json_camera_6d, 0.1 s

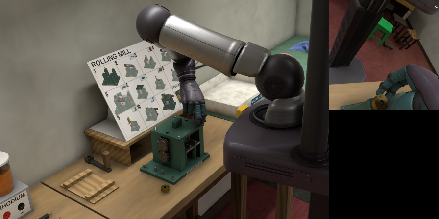R 113 35 1436, 7 90 42, 22 40 -89, 18, tips 14 30 124, 25 64 126, 6 62 125, -10 43 56, -22 42 51. Camera 798, -6 -91 -42
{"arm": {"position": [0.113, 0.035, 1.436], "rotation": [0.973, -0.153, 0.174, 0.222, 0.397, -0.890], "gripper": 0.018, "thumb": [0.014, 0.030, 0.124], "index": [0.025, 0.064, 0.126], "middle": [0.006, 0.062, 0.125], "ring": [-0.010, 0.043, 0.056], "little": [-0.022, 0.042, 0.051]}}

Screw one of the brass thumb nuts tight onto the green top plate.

{"arm": {"position": [0.114, 0.034, 1.436], "rotation": [0.990, -0.113, 0.085, 0.124, 0.408, -0.905], "gripper": 0.003, "thumb": [0.018, 0.040, 0.121], "index": [0.022, 0.053, 0.123], "middle": [0.007, 0.059, 0.123], "ring": [-0.010, 0.043, 0.056], "little": [-0.021, 0.042, 0.050]}}
